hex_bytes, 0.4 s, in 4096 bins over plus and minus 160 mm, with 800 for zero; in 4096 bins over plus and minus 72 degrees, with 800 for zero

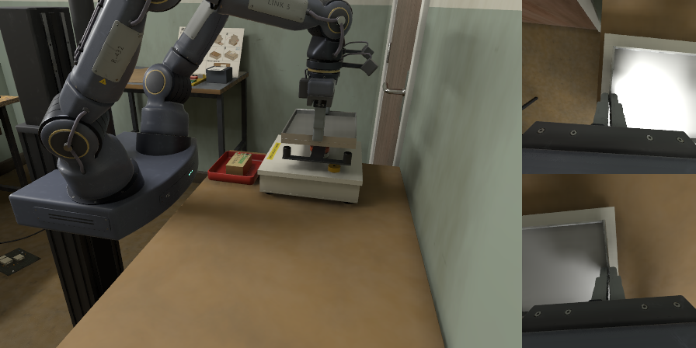R 123 249 729, -1 100 0, -23 0 -97, 3. L 172 249 935, 0 100 0, -23 0 -97, 3. Base. Camera 1254, 0 43 90, 100 -1 0

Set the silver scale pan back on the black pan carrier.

7FC7F9878800800800FFF8018018797FB804801FFF800800800
